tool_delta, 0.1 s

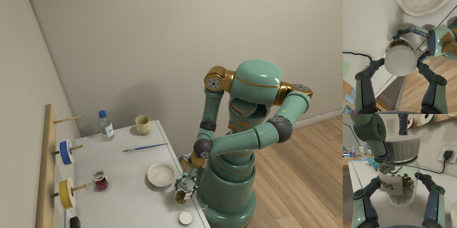R 52 776 444, -34 -17 -93, -91 -18 37, 47, tips 0 -30 96, 0 28 96. L 65 730 449, -25 95 -17, 59 29 76, 45, tips 0 29 96, 0 -27 96. Camera 842, 0 66 75, 100 -1 0

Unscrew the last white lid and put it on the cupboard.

R500500500500500500485t500537484i500453470 L500500500500500500509t500503500i500494500
